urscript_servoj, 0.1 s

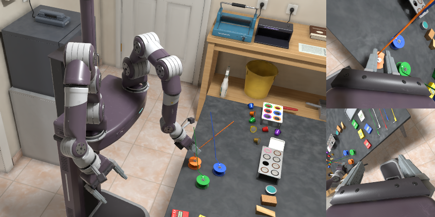R joints 64 11 10 125 44 47 101, 288 -398 1106, 43 27 -86, -24 -88 -40, 94. L joints -29 27 62 93 -120 43 23, 414 144 885, 57 36 -74, 72 -65 24, 20. Torso joints 787. Base. Camera 723 -1111 2082, -29 74 -60, 90 42 8
servoj([1.1180, 0.1849, 0.1766, 2.1817, 0.7673, 0.8231, 1.7702]) # right
rq_move(0) # right
servoj([-0.5003, 0.4695, 1.0756, 1.6220, -2.1010, 0.7514, 0.3936]) # left
rq_move(200) # left
set_torso([0.787])
set_base([0.000, 0.000, 0.0000])

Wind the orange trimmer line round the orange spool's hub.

servoj([1.1188, 0.1843, 0.1764, 2.1821, 0.7670, 0.8233, 1.7698]) # right
servoj([-0.5335, 0.4456, 1.0589, 1.6624, -2.0467, 0.7472, 0.3706]) # left
rq_move(181) # left
set_base([0.000, 0.000, 0.0006])
